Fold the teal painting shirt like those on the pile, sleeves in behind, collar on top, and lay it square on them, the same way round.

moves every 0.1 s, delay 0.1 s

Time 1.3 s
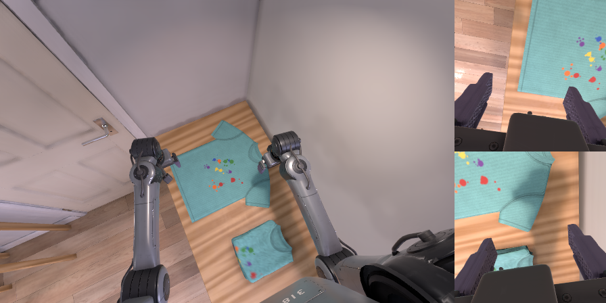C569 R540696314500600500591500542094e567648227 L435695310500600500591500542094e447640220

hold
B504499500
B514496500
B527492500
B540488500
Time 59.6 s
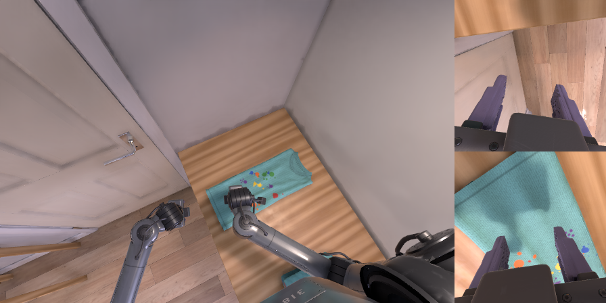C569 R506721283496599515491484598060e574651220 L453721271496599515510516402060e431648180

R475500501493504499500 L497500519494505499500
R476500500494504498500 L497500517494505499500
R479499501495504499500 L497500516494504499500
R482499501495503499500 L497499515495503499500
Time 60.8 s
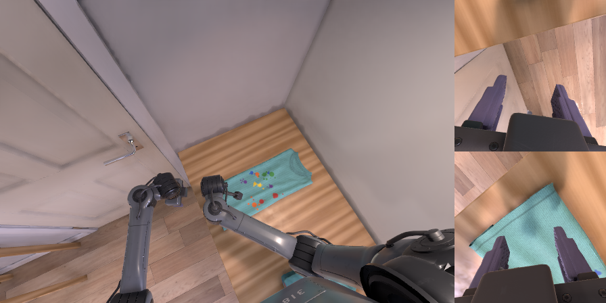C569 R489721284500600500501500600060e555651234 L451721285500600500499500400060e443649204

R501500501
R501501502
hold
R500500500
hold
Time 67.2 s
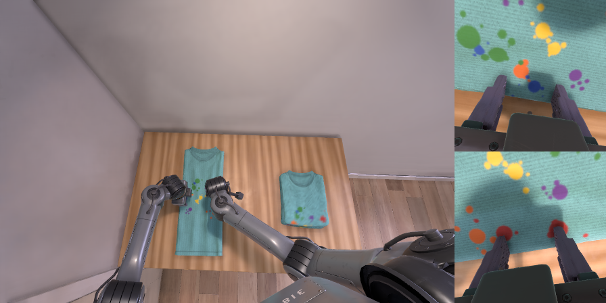C568 R492736289500600500500500600060e553650234 L454736289500600500500500400060e440645212

R500503500 L500501500
R500503500 L500502500
R500503500 L500502500
R500503500 L500501501
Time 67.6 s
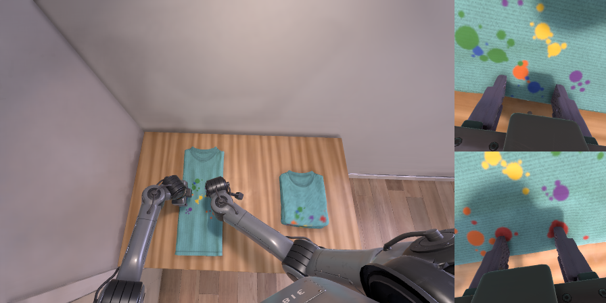C568 R492738289500600500500500600060e552650234 L454737289500600500500500400060e440645213

R500503500 L500501501
R500504500 L500502500
R500504500 L500502500
L500502500
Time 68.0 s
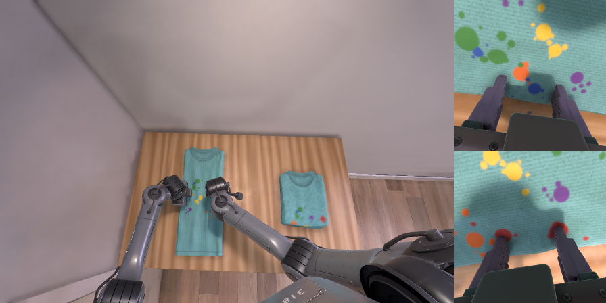C568 R492739289500600500500500600060e552649234 L454738289500600500500500400060e440645213

L500502500
hold
L500501500
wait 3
L499501499
L499502499
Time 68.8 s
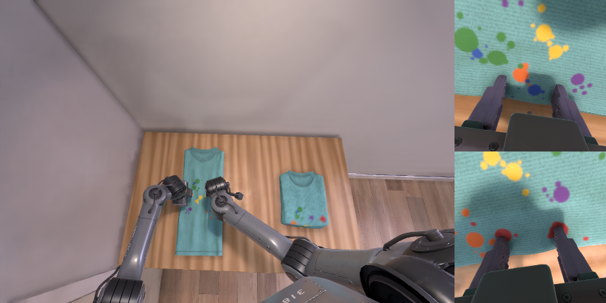C568 R492739289500600500500500600060e552649234 L454739290500600500500500400060e440644214

R500503499
L500502500
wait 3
R500503500500500500497 L500503500500500500497
R500503501
L500502501
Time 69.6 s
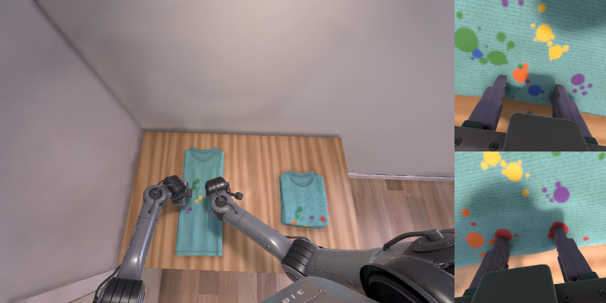C568 R492739289500600500500500600060e552649234 L454739290500600500499500400060e440644214

R501503502 L500502502
R501503502 L500502502500500500497
R501503502500500500497 L500502502
R501504502 L500502501500500500497
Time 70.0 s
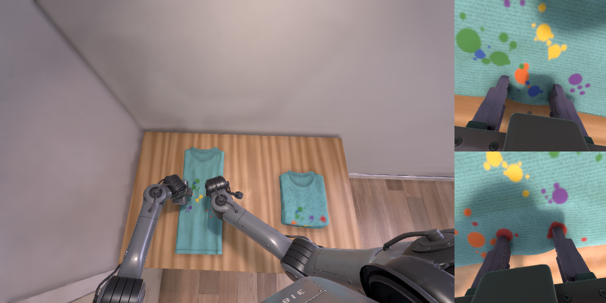C568 R492739290500600500500500600057e551649235 L454739291500600500499500400054e440644215

R501504501500500500497 L500502502
R501504502 L500503502500500500497
R502503501500500499497
R502504502 L500502501500500500497
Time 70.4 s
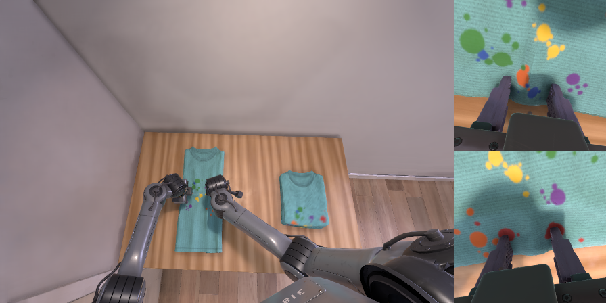C568 R492739291499600500500500600051e551649235 L454739291500600500499500400049e440644216

R502504501500500500497 L500502502
R502504502 L500502502500499500497
R502504501500500500497 L500503502
R502503502 L500503501500500500497
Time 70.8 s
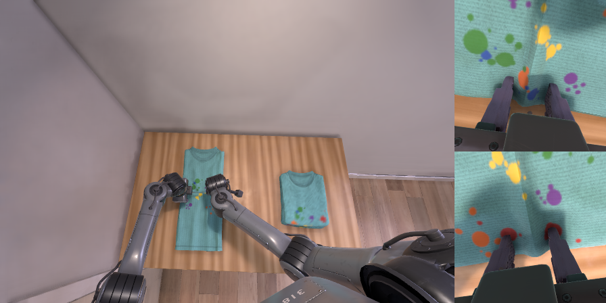C568 R492739292500600500500500600045e551649236 L454739292500600500500500400043e440643217

R502504502500500499497 L500502501
R502504502 L500502501500500500497
R502504502501500500497 L500503502
R502504502 L501503502500500500497
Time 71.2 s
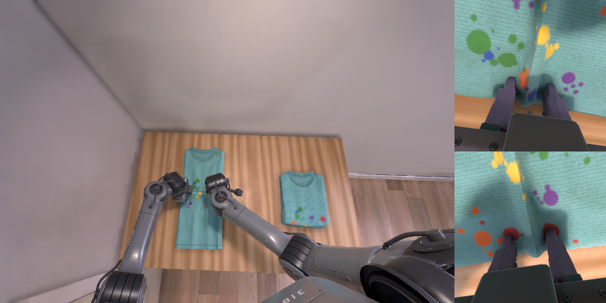C568 R492739293500600500500500600040e550649237 L454739293500600500499500400037e441643218

R502503502500500500497
L500503501500500500497
R502503502500500499497 L500503502
R502503502 L501503501500500500497
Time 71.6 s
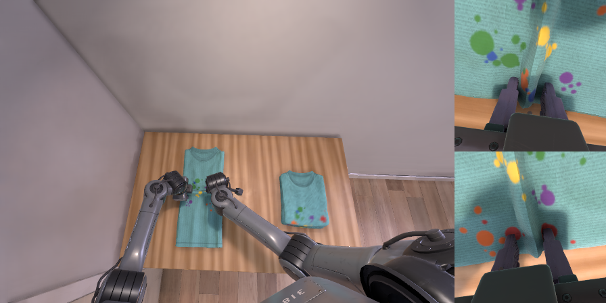C568 R492739294499600500500500600034e550649237 L454739294500600500499500400031e441643219

R502504502500500500497 L501503502
R502503502 L500503501500500500497
R502503501500500500497 L500503501
R502504502 L500503501500499500497
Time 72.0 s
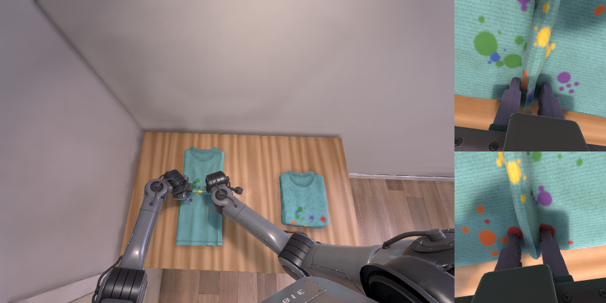C568 R492739295500600500500500600028e550649237 L454739295500600500499500400026e441642220

R502504501500500499497 L500503502
R502503501 L500503501500500500497
R502504500500500500497
L501503499500500500497
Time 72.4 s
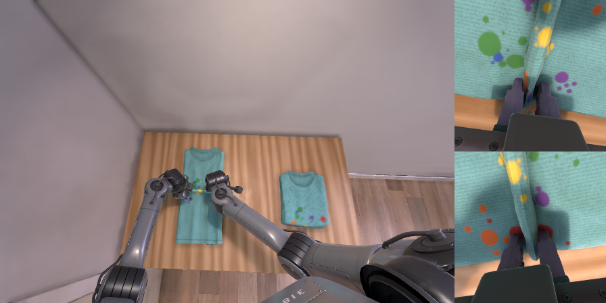C568 R492739295500600500500500600023e550649238 L454739296500600500500500400020e441642221

R502503499500500500497
L500503498500500500497
R502504498500500499497
L501503498500500500497
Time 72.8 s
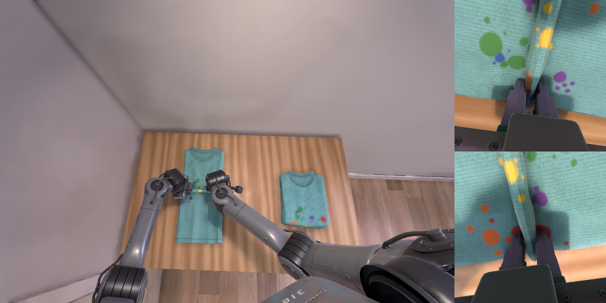C568 R492739296499600500500500600018e550649238 L454739296500600500500500400016e441642221

R501503498500500500497
L500503498500500500497
R502504498500500500497
L500503498499500500497
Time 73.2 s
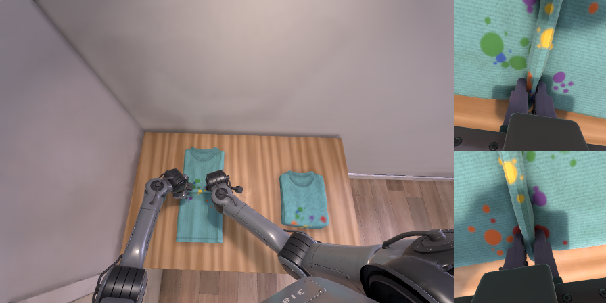C568 R492739296499600500500500600014e550649238 L454739296500600501499501400012e441642220

hold
hold
hold
R501504498500500499493 L500503497500500500495
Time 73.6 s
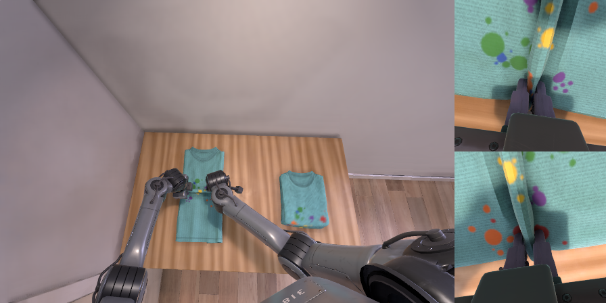C568 R492739296499600500500500600013e550649238 L454739296500600500499500400010e441642221

R501504498500500499493 L500503497500500500495
R502504498500500500495
R502504498500500500495
hold
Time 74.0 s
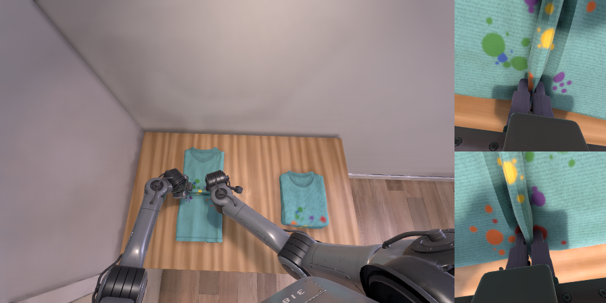C568 R492739296500600500501500600009e550649238 L454739296500600501499501400007e441642221

hold
L501503497e495496506
Le490492512
Le489490514
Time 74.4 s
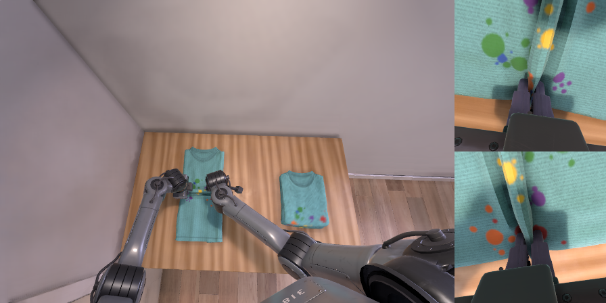C568 R492739296500600500501500600009e550649238 L454739296500600501499501400007e440641222

Le490489515
Le491488515
Le492488515
Le493488515
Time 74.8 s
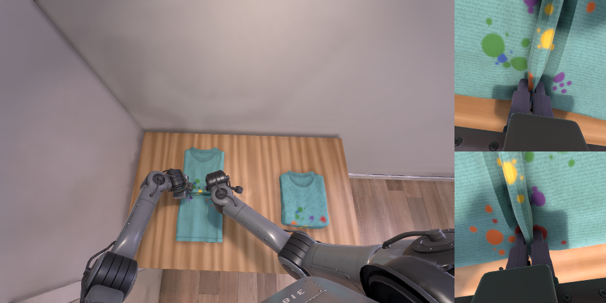C568 R492739296500600500501500600009e550649238 L454739296500600501499501400007e436637227

Le494488515
Le495488515
Le497487515
L500503498e498487515
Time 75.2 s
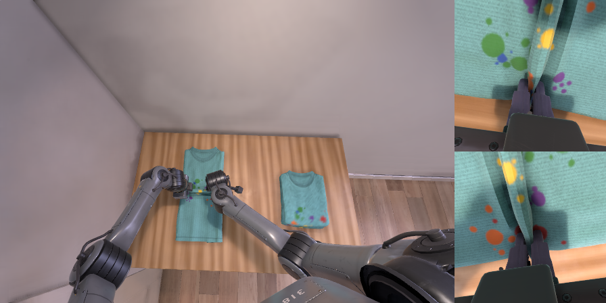C568 R492739296500600500501500600009e550649238 L454739296500600501499501400007e432631234

Le499488514
Le499488513
Le500488513
Le501488513
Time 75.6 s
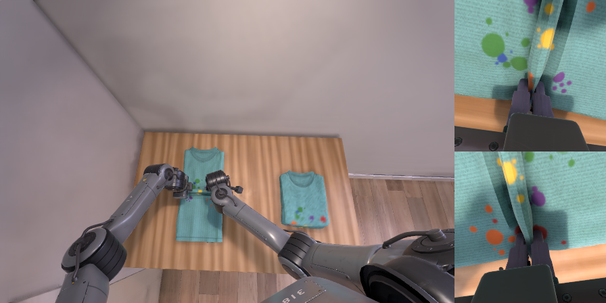C568 R492739296500600500501500600009e550649238 L454739296500600500499500400007e431625240

Le502488513
Le503488512
Le504488512
R501503498 L500502498e504489511
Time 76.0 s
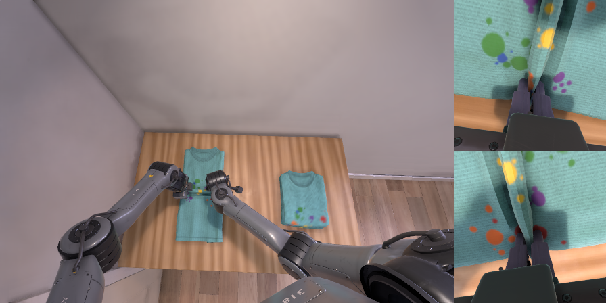C568 R492739296500600500501500600009e550649238 L454739296500600500499500400007e431620245

R501501498 L499500498e501492507
R501498499 L499497499
R501496500499501499500 L499494501500501501500
R501494501 L499492503
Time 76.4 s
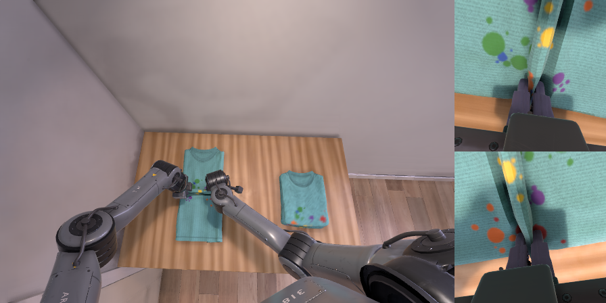C568 R492738296500600500501500600008e550649238 L454738296500600500499500400007e431616248

R500492503500501500500 L500491504500501500500
R500490503500501500500 L500491504499501500500
R500490504 L500490504
R500490506 L500489506
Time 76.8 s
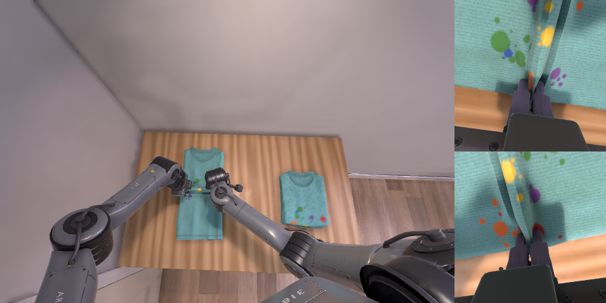C568 R492734297500600500503500600008e551649239 L454734298500600499498499400007e429614249

R500489507 L499489508
R500488508 L500489509
R501488510 L501488510
R501488512 L500488511
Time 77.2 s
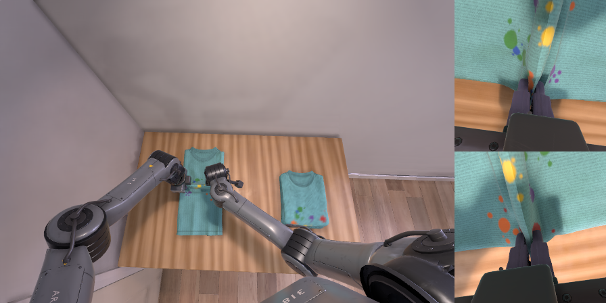C568 R492729300500600500503500600008e552650241 L454729301500600499498499400007e429611251

R500488512 L500488513
R500487513 L501487513
R500486514 L501486513
R501486513 L500486513
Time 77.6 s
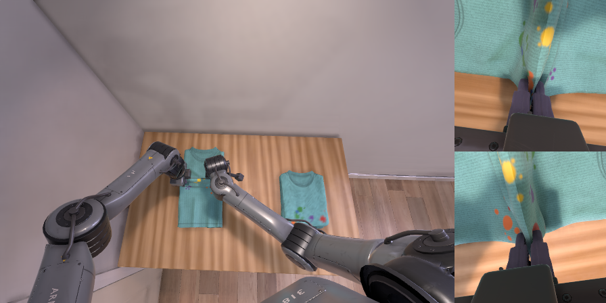C568 R492723306500600500503500600008e553650244 L454723306500600499498499400007e430608254

R501486513 L501486513
R501486513 L501486513501501500500
R500486514501501499500 L500486514
R499486514 L500486513501500500500
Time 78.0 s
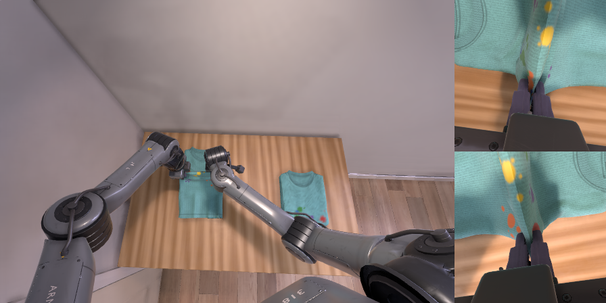C568 R493717311501600500503500600008e553649249 L454717312500600500497500400007e432605256

R500486514501500500500 L501485514
R501485513 L501484514501500500500
R501484513501500500500 L501485513501500500500
R500485511501500500500 L500485511501500500500
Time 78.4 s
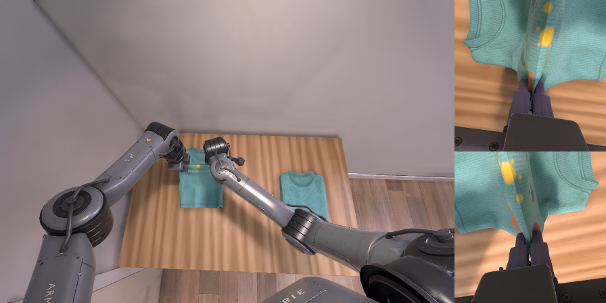C568 R493710317501600501503499600008e554649254 L454710318500600502497502400007e433601258

R500484510501500500500 L500484510501500500500
R500483509501500500500 L500484508501500500500
R501483507501500500500 L500483507501500500500
R500483505 L500482506501500500500
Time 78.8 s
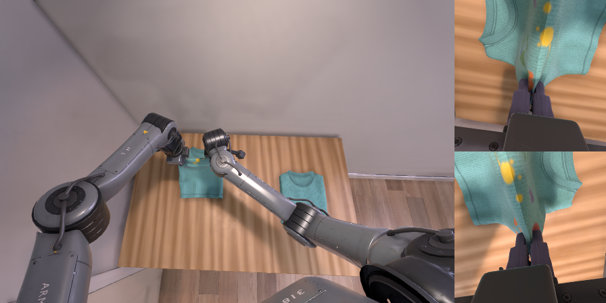C568 R493703322501600503503497600008e555648258 L454703322500600503497503400007e433597260

R500482505501500500500 L500482505501500500500
R500482505 L500482505501500500500
R500482504501500500500 L500482504501500500500
R500482503 L500481503501500500500e491486501
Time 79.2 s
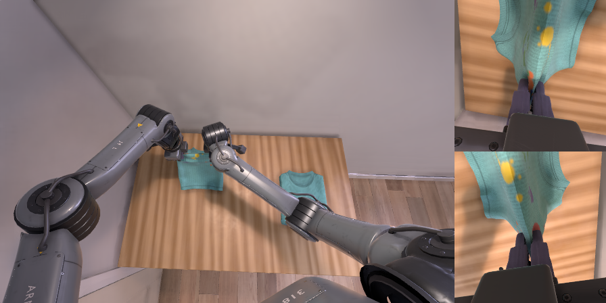C568 R493695324501600505504495600008e557647261 L454695324500600505497505400007e430593261

R500482503501500500500 L500482503501500500500
R499482502 L500482502501500500500
R500483501501499499500e505495512 L501483501501500500500
R500483501e505495512 L500483501501500500500
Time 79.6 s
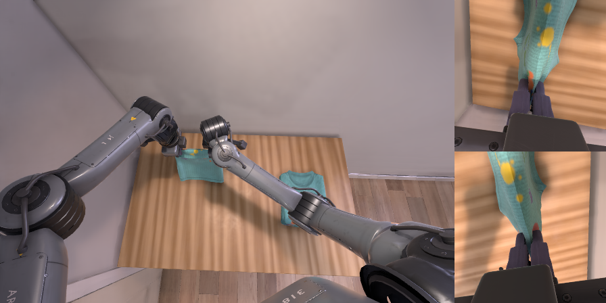C568 R493687325501600506503494600008e559647265 L454686325499600506497506400007e427587261

R500484501501500500500e504497509 L500484501
R500485500 L500485500501500500500
R500485500501500500500 L500485500e494488500
R499486500 L500486500501500500500e494489499
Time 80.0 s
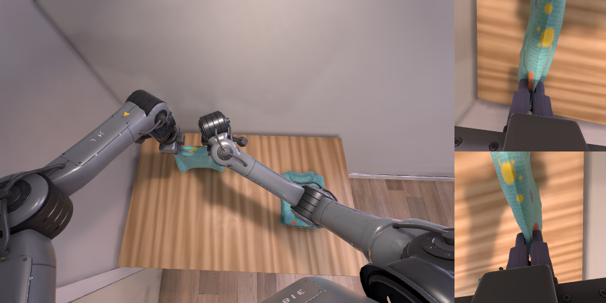C568 R493680325501600508503492600008e560645270 L455680326500600508497508400007e424584261

R500487500501500500500 L500486501e495491499
R500487500 L500488500e496492499
R500488500 L500488500501500500500
R500489500501500500500 L500489500
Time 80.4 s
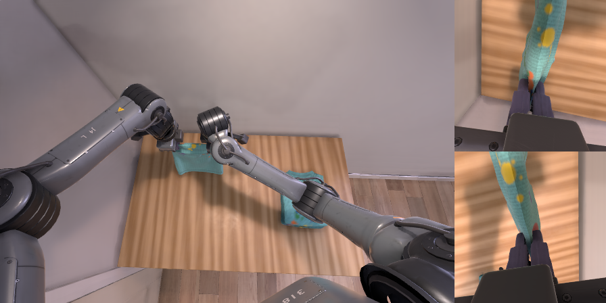C568 R493674325501600509503491600008e561644273 L455674326500600509497509400007e421579260

R500490500 L500490500
R500491500 L500491500
R500491501 L500491500501501499500
R500493500 L500493500
